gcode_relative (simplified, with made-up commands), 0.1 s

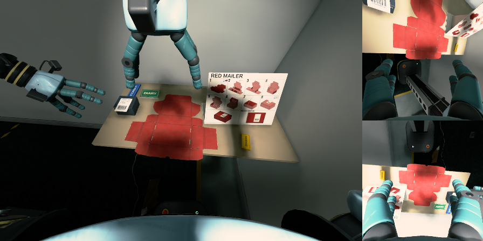R 347 36 478, 0 0 -100, 0 100 0, 112, tips 19 -66 131, 19 66 131, -19 66 131, -19 -66 131. L 423 317 327, 15 -53 -83, 0 -84 54, 112, tips 19 66 131, 19 -66 131, -19 -66 131, -19 66 131. Base. Head 0 52. Camera 128 3 617, 61 0 -79, 0 -100 0

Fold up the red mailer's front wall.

T2 G91 G1 X16.4 Y-22.0 Z1.7 A-10.3 B-0.2 C4.9 S111.7
